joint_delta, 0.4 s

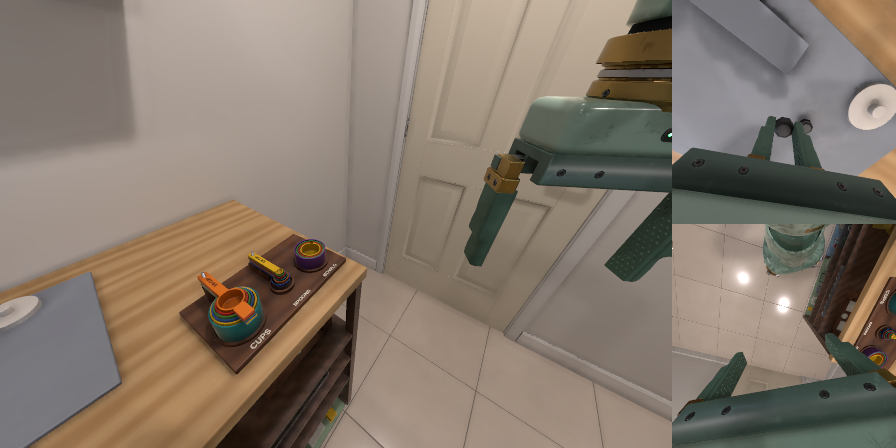R joints 145 39 -90 112 -95 127 -148, 383 -149 278, 0 0 -100, 0 100 0, 110. L joints 105 118 -81 91 -133 123 10, 224 687 76, 0 0 -100, 98 -18 0, 24. Torso joints 219. Base. Camera 208 14 411, 82 13 -55, 15 -99 0

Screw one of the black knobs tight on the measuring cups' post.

L458462611591474614674476 B500500500
